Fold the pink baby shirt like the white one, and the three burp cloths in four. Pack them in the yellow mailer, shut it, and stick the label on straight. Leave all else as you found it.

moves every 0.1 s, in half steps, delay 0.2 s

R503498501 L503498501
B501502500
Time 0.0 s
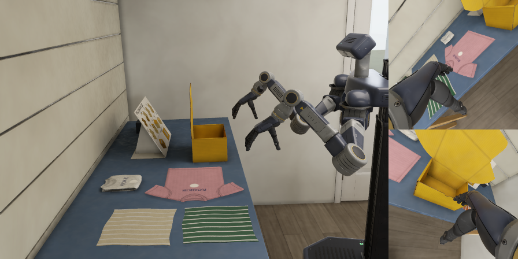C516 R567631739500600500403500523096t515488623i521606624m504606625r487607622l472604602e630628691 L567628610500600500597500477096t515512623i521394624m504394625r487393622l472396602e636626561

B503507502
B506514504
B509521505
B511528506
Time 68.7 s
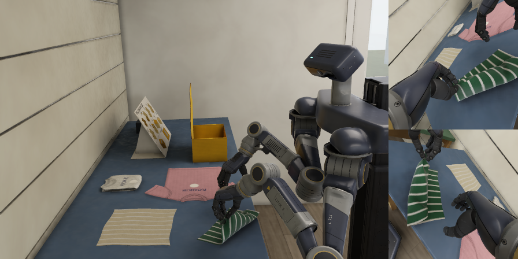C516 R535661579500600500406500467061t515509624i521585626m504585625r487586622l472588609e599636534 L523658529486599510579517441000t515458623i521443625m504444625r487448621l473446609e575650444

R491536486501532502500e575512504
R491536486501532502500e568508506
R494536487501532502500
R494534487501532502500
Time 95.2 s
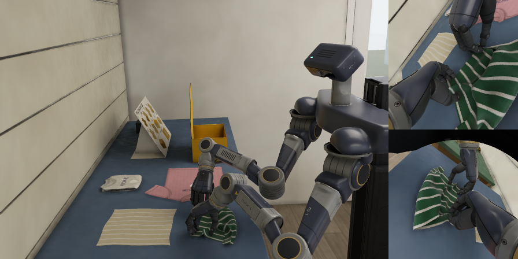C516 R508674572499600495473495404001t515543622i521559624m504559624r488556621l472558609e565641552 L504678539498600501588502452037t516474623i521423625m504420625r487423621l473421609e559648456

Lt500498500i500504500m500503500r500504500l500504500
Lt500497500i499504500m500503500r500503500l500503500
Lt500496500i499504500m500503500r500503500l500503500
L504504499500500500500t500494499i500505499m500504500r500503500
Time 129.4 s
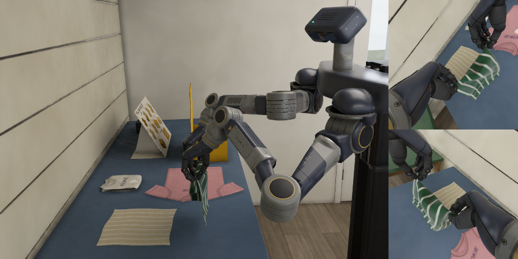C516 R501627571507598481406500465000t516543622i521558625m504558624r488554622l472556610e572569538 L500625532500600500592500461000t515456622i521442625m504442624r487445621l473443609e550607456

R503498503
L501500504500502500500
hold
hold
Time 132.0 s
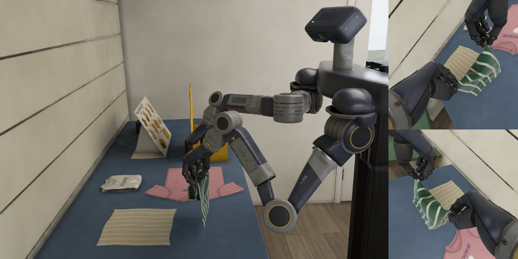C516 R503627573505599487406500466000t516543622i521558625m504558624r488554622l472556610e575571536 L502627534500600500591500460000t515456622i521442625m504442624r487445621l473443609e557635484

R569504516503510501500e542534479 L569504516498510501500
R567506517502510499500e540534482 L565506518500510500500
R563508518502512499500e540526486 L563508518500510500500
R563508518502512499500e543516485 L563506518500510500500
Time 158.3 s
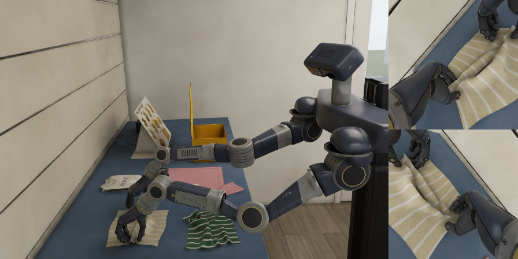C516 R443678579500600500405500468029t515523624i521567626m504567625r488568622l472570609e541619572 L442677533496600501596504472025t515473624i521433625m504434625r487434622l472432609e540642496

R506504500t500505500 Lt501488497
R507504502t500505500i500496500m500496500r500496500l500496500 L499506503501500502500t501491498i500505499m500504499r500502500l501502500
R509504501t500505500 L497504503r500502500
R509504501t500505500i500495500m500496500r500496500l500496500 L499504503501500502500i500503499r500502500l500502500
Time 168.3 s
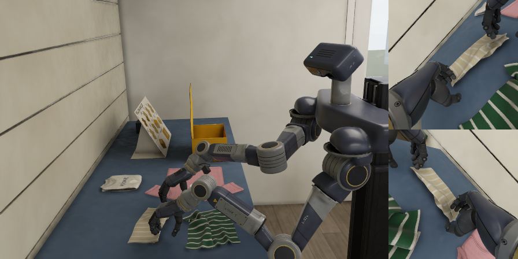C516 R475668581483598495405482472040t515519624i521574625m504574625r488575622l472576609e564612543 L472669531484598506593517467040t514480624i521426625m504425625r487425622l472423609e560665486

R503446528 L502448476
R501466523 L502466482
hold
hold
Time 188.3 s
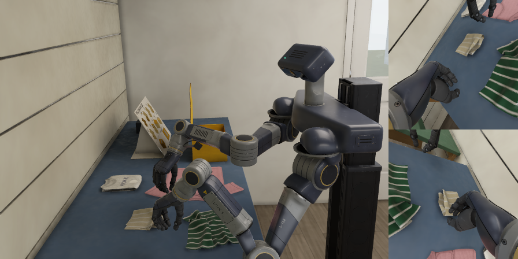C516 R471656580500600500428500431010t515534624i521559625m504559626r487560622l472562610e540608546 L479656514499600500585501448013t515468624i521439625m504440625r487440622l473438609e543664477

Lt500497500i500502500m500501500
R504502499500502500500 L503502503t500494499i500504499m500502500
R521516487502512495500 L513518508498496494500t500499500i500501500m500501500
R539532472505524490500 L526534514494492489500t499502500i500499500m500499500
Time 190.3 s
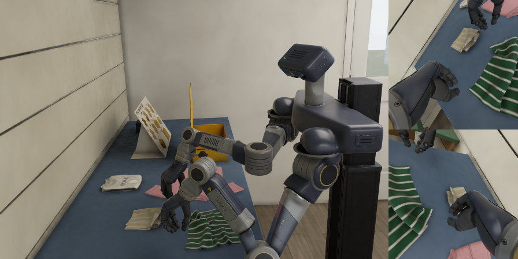C516 R479662573507600503418508444010t515534624i521559625m504559626r487560622l472562610e552613539 L484659516506600497588493453010t515466624i521441625m504441625r487440622l473438609e543665478

Le499496492
L503498501e498486469
Le499474448
R503500501 L501498502e500468439
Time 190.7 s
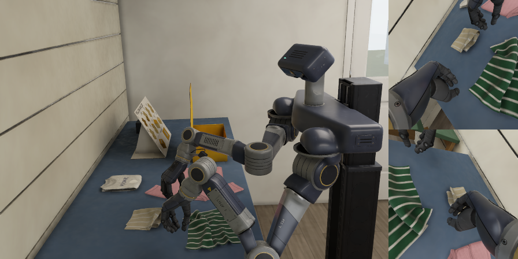C516 R479662573507600503418508444010t515534624i521559625m504559626r487560622l472562610e551613539 L484659516507600497588493453010t515466624i521441625m504441625r487440622l473438609e543664475

Le499462437
Le499456437
Le502450438
Le503444440
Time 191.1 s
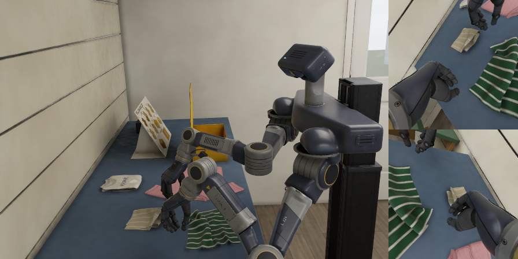C516 R479663573507600503418508444010t515534624i521559625m504559626r487560622l472562610e552613539 L484659516506600496588493453010t515466624i521441625m504441625r487440622l473438609e543656462

Le501438442
Le500434445
L503498501e501428449
Le501422455
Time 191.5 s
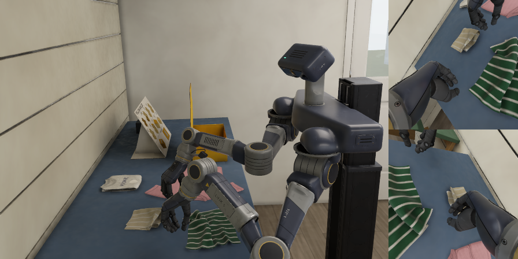C516 R479663573507600503418508444010t515534624i521559625m504559626r487560622l472562610e552613539 L484659516506600496588493453010t515466624i521441625m504441625r487440622l473438609e543642449

L503498501e501440472
Le502476489
hold
hold
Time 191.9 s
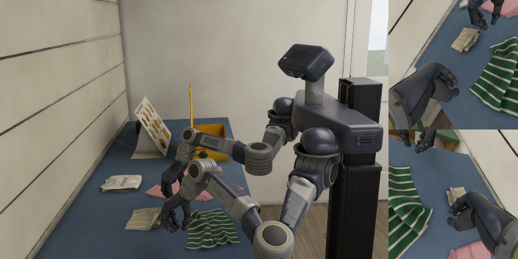C516 R479662573507600503418508444010t515534624i521559625m504559626r487560622l472562610e551613539 L484659516507600497588493453010t515466624i521441625m504441625r487440622l473438609e543630442

R518514490503510497500t500497500i500503500m500503500r500503500l500503500 L513520508497496497500t500503500i500496500m500496500r500497500l500496500
R532528476506520492500t500489500i500512500m500512500r500510500l500511500 L524542515495492491500t500512500i500488500m500488500r500490500l500488500
R538534470508524491500t500481500i500519500m500517500r500515500l499517500 L529550517496490489500t500520500i500480500m500482500r500484500l500484501
R539534472506524492500t500478500i500522500m500521500r500520500l500521500 L529548516494490489500t500522500i500478500m500479500r500480500l499482500
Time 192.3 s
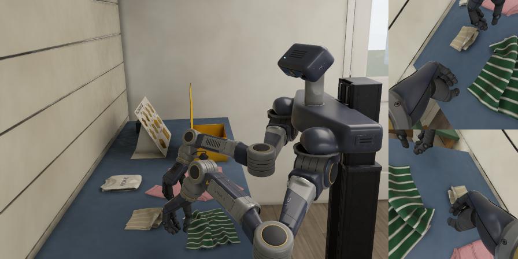C516 R482666571511599505414512450017t515531625i521563625m504563626r487563622l472566610e557615537 L486663518510599495589489456018t515470624i521437625m504436625r487436622l472434609e543632443

R539536472505524490500m500516500r500515500 L529548516494490489500m500485500r500484500l501488500e492514513
R536534475505522490500r500511500l501507499 L527546516495490491500r500490500e493512511
R523526486504514494500l501502499 L517532511496494495500l501496500
R509520497 L506516504l500496500
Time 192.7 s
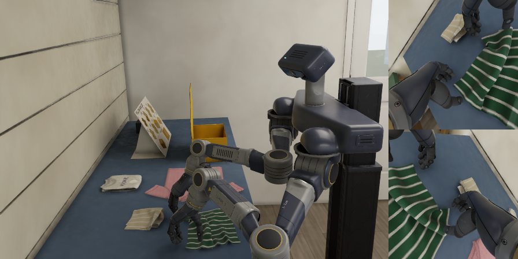C516 R491673565519598506408520467060t515510625i521584625m504585626r487584622l472587610e569619533 L493674520518598493591480464060t514491624i521415625m504416625r487416622l473416610e542635446

R502516499 L501510502
R500514500e498502501 L503510501
R501514502m500501500 Lm500499500
Ri500502500 L500510500i500498501
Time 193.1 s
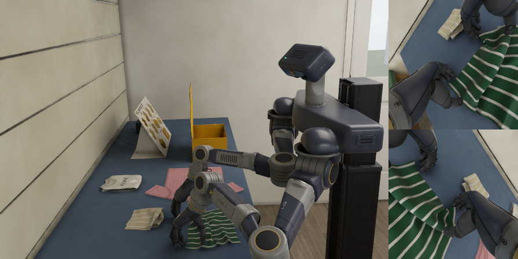C516 R491676564519598506407520469060t515509625i521584625m504584625r487586622l472588609e571621533 L493676521518598493591481464061t515492624i521416625m504416625r487414622l473412609e542637446

R492512509 L489510499m500499501
R484512514i500504501m500503500 L481510500i500497501m500498501
R477510519i500506501 L474510498i500494501
R476510521i500508501m500505501 L470508498i500491500m500496501
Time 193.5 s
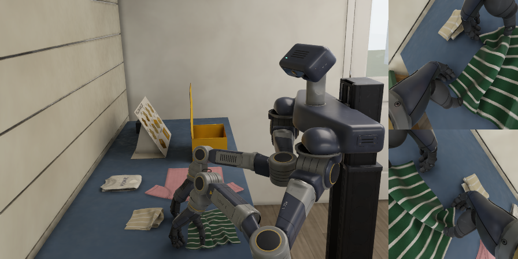C516 R490676564518598506407519469058t515509625i521581625m504583625r487586622l472588609e568621534 L491676521518598493591481464058t515492624i521421625m504417625r487414622l473412609e542637447

R478510522i499509500 L468508498i500489500m500495501
R478512522i499510500 L470510498i500488500
R479512524i499510500 L470510500i500488500m500495501
R481512524i498510500m499504501 L470510500i500487500m500494501
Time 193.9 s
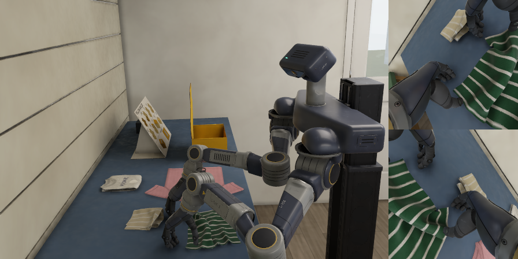C516 R485676568518598506407519469059t515509625i522582625m505585625r487586622l472588609e563621535 L485676521518598493591481464059t515492624i521419625m504417625r487414622l473412609e539636449

R481512525i498510500 L470510500
R480512528m499503501e472498512 L470510498i499487499e486490509
R480512528i498509500 L470512498
R482514527 L470512498i499489499
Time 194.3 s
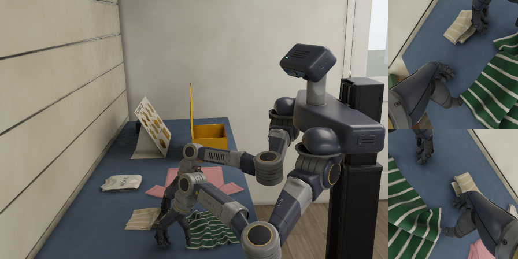C516 R481676572518598506407519468062t515509625i521586626m504586625r487586622l472588609e557621538 L479676521518598493591481464062t515492624i521415626m504414625r487414622l473412609e536635450

R482514527i498507499 L470512500
R486510526i498505499 L474508498m499497500
R495494521m500501500 L487492498i499492499
R506478511i499502500 L502476499i499494499
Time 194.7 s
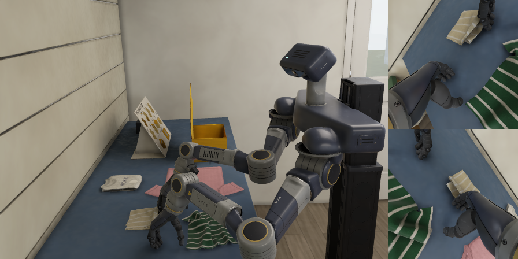C516 R477676576518598505407519468064t515509625i521590625m504587626r487586622l472588609e552620540 L473676521518598493591481464064t515492624i521412625m504413626r487414622l473412609e534633453

R516472503500500500500i500497500m500499500 L513470502500500500500i500502500m500501500
R523476499499500504500i501494501m500498500 L522474503501500504500i501507501m500503500
R524482496498500507500i501494500 L524482502502500506500i501508501
R520486495498500507500e518490490 L520486504503500508500e511498488
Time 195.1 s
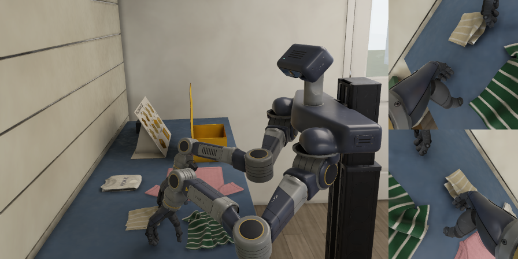C516 R478672577518598506407519469065t515509625i520590625m504587626r487586622l472588609e553619540 L474672521518598493591481464067t515492624i520408625m504412626r487414622l473412609e533632452

R516490497498500505500 L516488503502500506500
R516490499498500505500 L518488502502500506500
R518488498498500507500 L520488504502500506500
R520486497498500507500 L520488504502500506500
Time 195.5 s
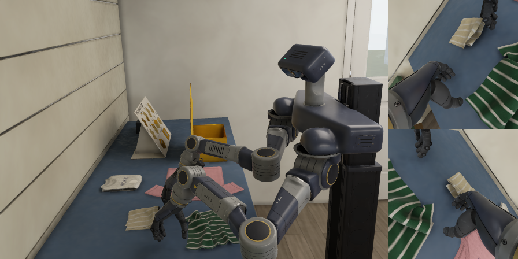C516 R482669576513599504406514469062t515509625i521585625m504586626r487586622l472588609e558617537 L479669521513599495592486464062t515492624i521414626m504414626r487414622l473412609e537632449

R520486497498500505500 L518488504502500506500
R518488498498500505500 L518488504502500506500
R518488498498500507500 L518488504502500506500
R518488498498500507500 L520488504503500508500
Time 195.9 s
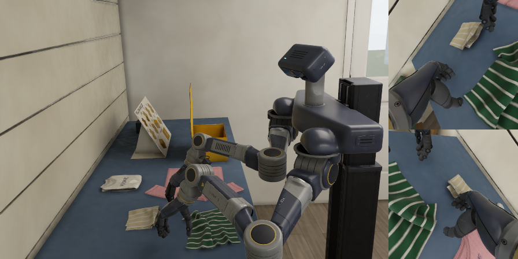C516 R486666575508600503405509469062t515509625i521585625m504586626r487586622l472588609e563617535 L482666522508600497593491464062t515492624i521414626m504414626r487414622l473412609e539633447

R518488498498500505500 L520488504503500508500
R520488497498500505500 L520488504502500506500
R520488495498500507500 L518488504502500506500
R518488496498500507500e520492495 L518486504502500506500
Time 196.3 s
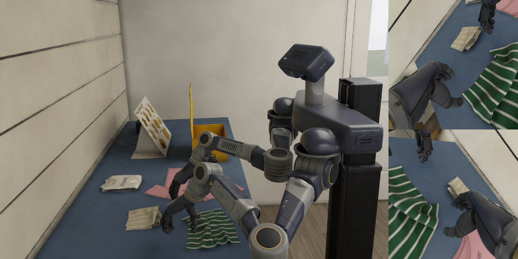C516 R490664574503600501405504469062t515509625i521585625m504586626r487586622l472588609e568617533 L486664522503600498593497464062t515492624i521414626m504414626r487414622l473412609e542634445

R518488498498500505500 L518486504502500506500
R518490498498500505500 L518488504502500506500e508496493
R511494501 L511494502
hold
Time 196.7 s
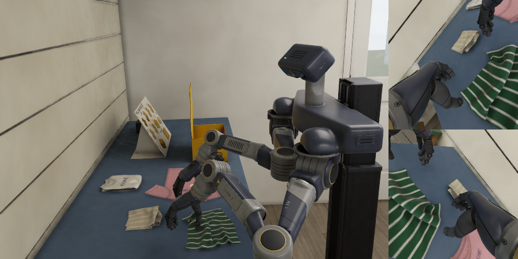C516 R493661573499600500405499469062t515509625i521585625m504586626r487586622l472588609e573616532 L490661523499600500593501464062t515492624i521414626m504414626r487414622l473412609e544634444

hold
hold
R503498501
hold
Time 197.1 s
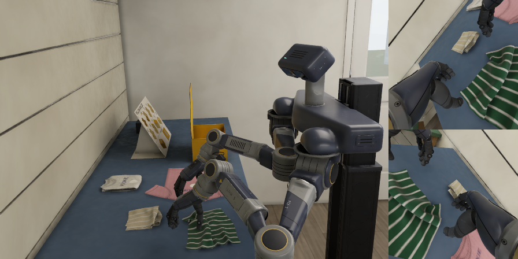C516 R493661573499600500405499468062t515509625i521585625m504586626r487586622l472588609e573616532 L490661523498600500593502464062t515492624i521414626m504414626r487414622l473412609e544634443

R502502499t500504500i500495500m500495499r500495500l500494500 L503500501t500495500i500505500m500505500r500505500l500502500
R499506496 L503506501
R498510494499500503500t500504500i500495500m500495500l500495500 L504510501501500502500m500505500r500505500l500502499
R498510494t500504500i501495500m500495500r500495500l500495500 L504512501t500496500i500505500m500505500r500505500l500503499
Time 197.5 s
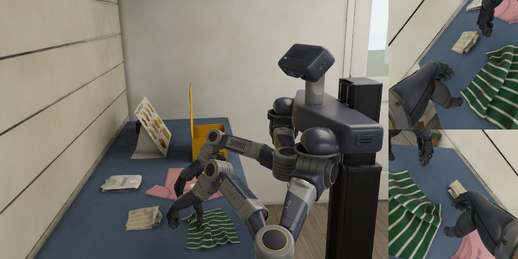C516 R493662572499600500405499469055t515511625i520581625m504582625r487582622l473583609e573616532 L490662523498600500593502464055t515488624i521418626m504418626r487418622l473414610e545634443

R498510494t500504500i501495500m500495500r500495500l500495500 L504512499t500496500i500505500m500505500r500505500l500504500
R498510494t500504500i500495500m500495500r500495500l500495500 L504512499t500496500i500505500m500505500r500505500l500505500
R497510492t500504500i500495500m500495500r500494500l500495500 L504510501t500496500i500505500m500506500r500505500l500506500
R497510492t500504500i500495500m500495500r500494500l500495500 L504510501501500502500t500496500i500506500m500506500r500506500
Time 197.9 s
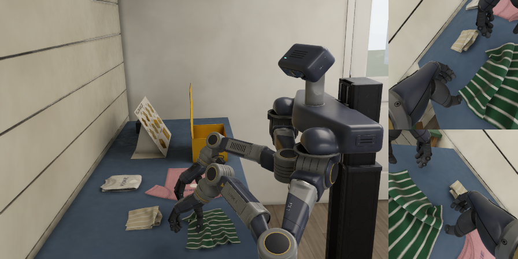C516 R492664571498600499405497469045t515516625i521576625m504576625r487577622l473577609e574618532 L490665522498600501593502464045t515484624i521423626m504424626r487424622l473418609e547637443

R500510494t500504500i500495500m500495500r500494500l500495500 L504512501t500496500i500506500m500506500r500506500l500505500
R500510494499500503500t500505500i500495500m500495500r500494500l500495500 L504512501t500496500i500506500m500506500r500506500l500505500
R497510492t500505500i500496500m500495500r500494500l500495500 L502510499t500496500i500506500m500506500r500506500l500505500
R498510494t500505500i500496500m500495500r500494500l500495500 L502510499501500502500t500496500i500506500m500506500r500506500l500505500
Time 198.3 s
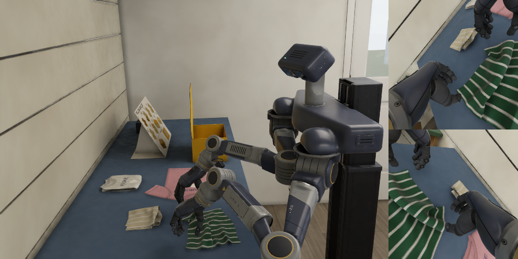C516 R492666569497600499405497469036t515520625i521570625m504571625r487570622l472572609e575619532 L491667522497600501593503464035t515480624i521430626m504430626r487430622l473424609e548638443

R498510494t500505500i500495500m500495500r500494500l500495500 L504512501t500495500i500506500m500506500r500506500l500505500
R498510494t500505500m500495500r500494500l500495500 L504512501t500495500i500506500m500506500r500506500l500505500
R498510494501500502500t500505500i500495500m500495500r500494500l500495500 L504510499t500495500i500506500m500506500r500506500l500505500
R498510494t500506500i500495500m500495500r500495499l500495500 L504510499t500495500i500506500m500505500l500505500
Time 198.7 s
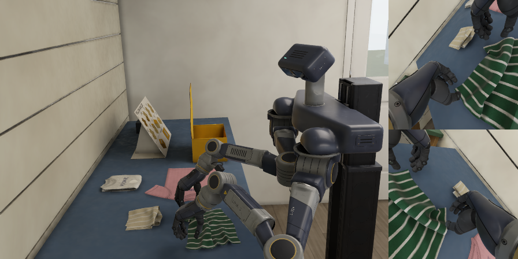C516 R491669567497600499405497469023t515526625i521564625m504564625r487562622l472564609e576621532 L491670522496600502593504464021t515474625i521438626m504439626r487438622l473431609e551641443

R497510492499500503500t500506500i500495500m500495500l500496500 L504512501501500502500t500495500l500505500
R497510492t500506500i500495500m500496500 L503512501t500495500l500505500
R498510494t500506500m500497500 L504510501t500495500l500505500
R498510494t500504499e500498500 L504510499t500495500
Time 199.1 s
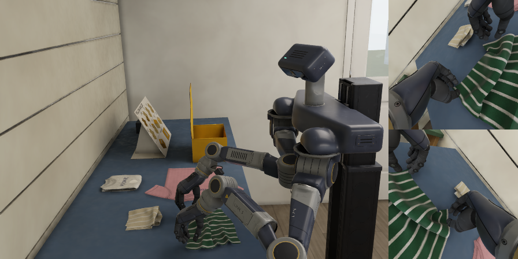C516 R490671565495600499405495469011t515532625i521559625m504559625r487557621l472559609e577622532 L492672521496600502593505464011t515469625i521443626m504443626r487442622l473437609e552642442

R499512496t500508497i500496498m500497499 L502512499t500496499i500502499m500501499
R499518498t500501500i500499500m500499500 L503514501t500497500i500500499m500500499r500501500
R501524502i500501500m500501500 L503516503i500499500e506504498
R503524503i500502501m500501500 L503516501m500499500
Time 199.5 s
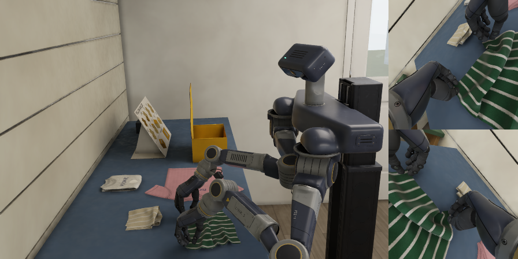C516 R489675564495600499405495468000t515540623i521554624m504555625r487557621l472559609e578623532 L492676521496600502593505464003t515463624i521445625m504444625r487443622l473441609e555644442

R503518501m500501500 L500512500
hold
hold
Lt500501500
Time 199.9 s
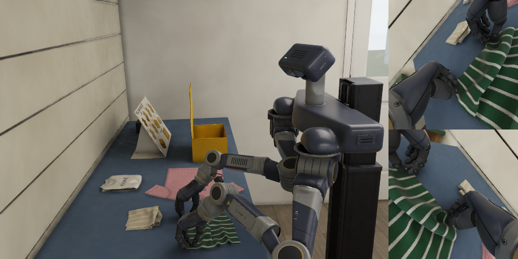C516 R489678564495600499405495468002t514539624i521556625m504556625r487557621l472559609e578625533 L492677521495600502593505464003t515462624i521443626m504443625r487443622l473441609e555644442

Rt501498500
R496506506 L494506502t500502500
R484506510 L484504501
R477506514t500498501 L475504500
R478506516 L470504500
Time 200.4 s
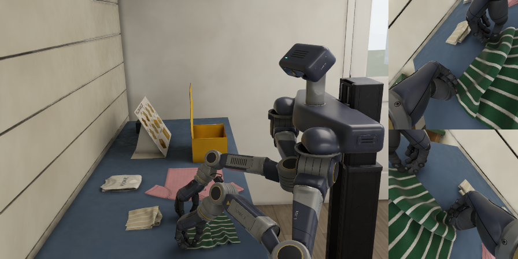C516 R488678564495600499405495469003t516538624i521556625m504556625r487557621l472559609e576626533 L491678521496600502593505464004t515463624i521443625m504443625r487443622l473441609e554644443

R479506518 L470504500
R479506520t498497501 L473504501
R479506520 L473504501
R479506520t497497501e471500508 L471504502
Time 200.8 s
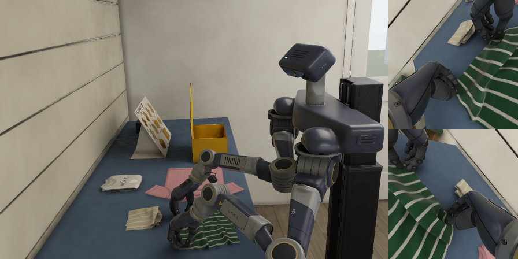C516 R483678568495600499405495469003t517538624i521556625m504556625r487557621l472559609e570626535 L484678521496600502593505464005t515463624i521443625m504443625r487443622l473441609e551643444

R480508522e471500508 L471504502t499500501
R483508523e474502509 L473504501i500501499r500502500l500503500e487492505
R483508523t497497501 L473504501t500495499i500504499m500501500r500505500l500506500e488492502
R481508524 L472506499t501490496i500506498m500503499r500506500l500506500e487496506
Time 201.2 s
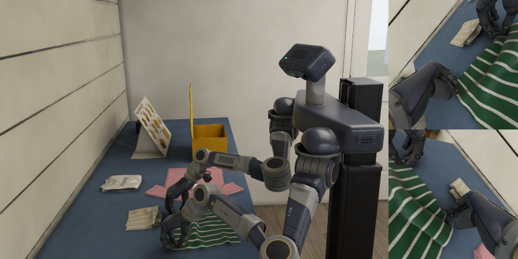C516 R479678571495600498405495469003t516538624i521556625m504556625r487557621l472559609e565626536 L479677521496600502593505464004t515463624i521443625m504443625r487443622l473441609e548642445

R481508525 L471506502t500501500i500499501m500500501r500498499l500497500e487498506
R483508525t496496500 L471502502t499505501i500497501m500499501l500495500e487496506
R491496522 L480492498t498507502i500496501r500495500e491492503
R503478516t493494501 L497474497t497506502e494486496
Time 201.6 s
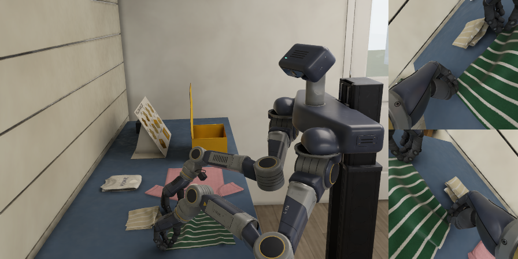C516 R474678575495600498405495468002t518539624i521556625m504556625r487557621l472559609e558626538 L472678521496600502593505463000t517459623i521445625m504444625r487445621l472443609e544640447

R512468504t496487500i500508500m500508500r500508500l500508500 L511466501t498512501i500491500m500491500r500491500l500492500
R520472497t501484500i500517500m500517500r500516500l500512500 L520472504t500516500i500484500m500487500r500488500l500485500
R522480497t503479499i500520500m500522500r500521501l499519501 L520480504t500522499i500477500m500483500r500477500l500480501
R521486499t503481500i500522500r500516501l500521500 L520486504t501520499i500479500m500482500r500481501l499479500
